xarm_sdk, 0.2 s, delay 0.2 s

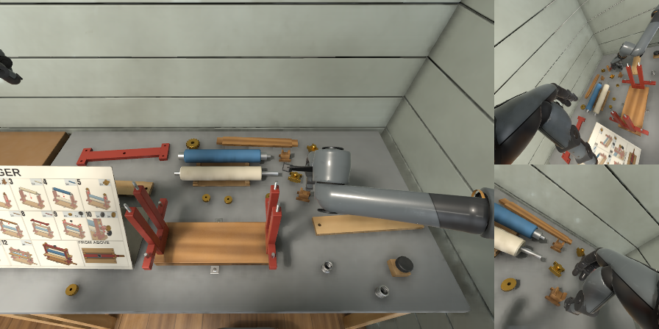R 544 -188 112, 0 -1 -100, 97 -26 1, 44, tips 17 16 123, 26 77 125, 6 77 124, -15 77 121. L 370 349 524, 1 -1 -100, -82 57 -1, 96, tips 17 13 122, 29 -106 123, 6 -107 125, -18 -107 121. Base. Head 0 50. Camera 127 0 686, 64 0 -77, 0 -100 0
right.set_servo_cartesian([544.4, -188.4, 112.4, 179.7, 0.3, 74.9])
right.set_gripper_position(391)
right.move_thumb(16.5, 16.3, 123.4)
right.move_index(26.3, 76.8, 124.6)
right.move_middle(5.6, 77.2, 124.4)
right.move_ring(-15.3, 77.2, 121.2)
left.set_servo_cartesian([369.9, 349.4, 524.4, -179.5, -0.1, -124.9])
left.set_gripper_position(850)
left.move_thumb(16.9, 12.7, 122.0)
left.move_index(29.1, -106.0, 123.5)
left.move_middle(5.6, -106.9, 124.6)
left.move_ring(-18.0, -107.0, 121.0)
base.move(0.0, 0.0, 0.0)
head.move(-0.1, 50.5)

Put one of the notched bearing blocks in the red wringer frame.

right.set_servo_cartesian([543.8, -188.3, 99.5, 179.8, 0.3, 74.6])
right.set_gripper_position(396)
right.move_thumb(17.2, 15.9, 123.5)
right.move_index(26.3, 76.9, 124.7)
right.move_middle(5.6, 78.0, 124.2)
right.move_ring(-15.8, 77.6, 121.2)
left.set_servo_cartesian([369.8, 349.4, 524.5, -179.5, -0.1, -124.8])
base.move(0.1, 0.0, 0.0)
